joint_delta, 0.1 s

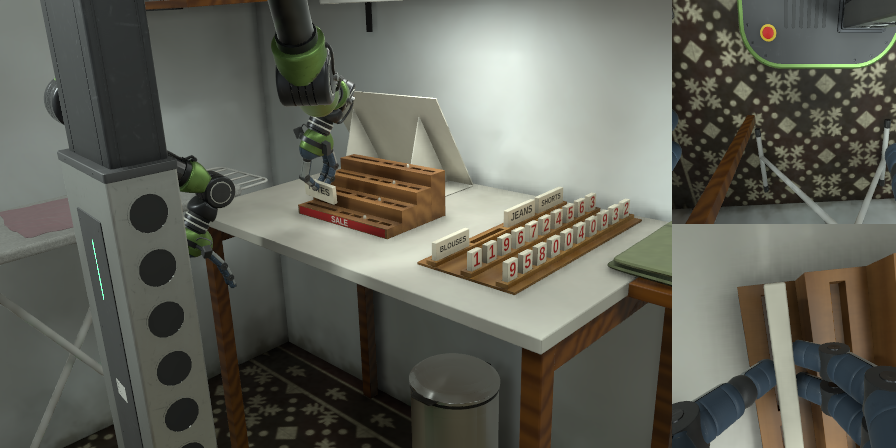R joints -45 29 55 28 -98 35, 443 224 947, 18 26 -95, 98 5 20, 5, tips 0 -11 144, 12 11 146, -12 12 146. L joints -4 -34 89 -1 -93 -1, 92 222 773, 2 -1 -100, -100 9 -3, 126, tips 0 75 145, 12 -74 147, -12 -74 147. Torso joints 816. Base. Camera -472 -1119 1398, 55 77 -33, 80 -60 -7

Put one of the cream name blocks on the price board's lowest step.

R503517462505501495495t500526485i500476488m500475487 L499500500501500501500 B500500500
